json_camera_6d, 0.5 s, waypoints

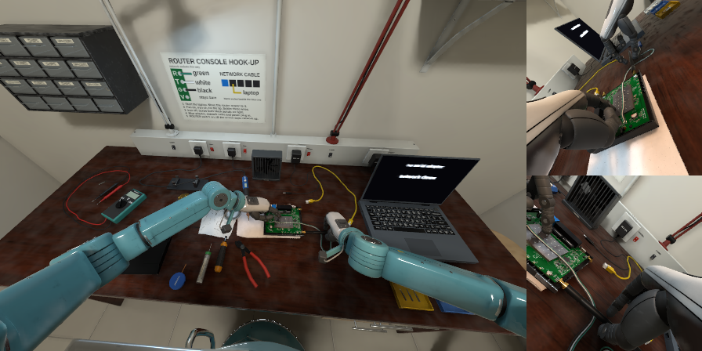R 219 192 604, 1 55 84, 4 -83 55, 6, tips 15 32 124, 16 60 125, 7 45 64. L -3 159 645, 14 65 75, -94 32 -10, 0, tips 33 -78 95, 29 -109 122, 5 -40 64. Base. Head 3 47. Camera 1343, 0 -69 -73
{"right": {"position": [0.219, 0.192, 0.604], "rotation": [-0.999, -0.026, 0.031, 0.039, -0.835, 0.549], "gripper": 0.006, "thumb": [0.015, 0.032, 0.124], "index": [0.016, 0.060, 0.125], "middle": [0.007, 0.045, 0.064]}, "left": {"position": [-0.003, 0.159, 0.645], "rotation": [0.306, 0.690, -0.655, -0.941, 0.322, -0.101], "gripper": 0.000, "thumb": [0.033, -0.078, 0.095], "index": [0.029, -0.109, 0.122], "middle": [0.005, -0.040, 0.064]}, "base": [0.000, 0.000, 0.000], "head": [0.060, 0.815]}

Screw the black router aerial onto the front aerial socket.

{"right": {"position": [0.218, 0.195, 0.603], "rotation": [-0.999, -0.023, 0.028, 0.029, -0.963, 0.267], "gripper": 0.006, "thumb": [0.015, 0.031, 0.124], "index": [0.015, 0.060, 0.125], "middle": [0.006, 0.044, 0.074]}, "left": {"position": [-0.004, 0.161, 0.646], "rotation": [0.306, 0.691, -0.655, -0.943, 0.315, -0.108], "gripper": 0.000, "thumb": [0.033, -0.078, 0.094], "index": [0.029, -0.109, 0.121], "middle": [0.005, -0.040, 0.064]}, "base": [0.000, 0.000, 0.000], "head": [0.058, 0.815]}
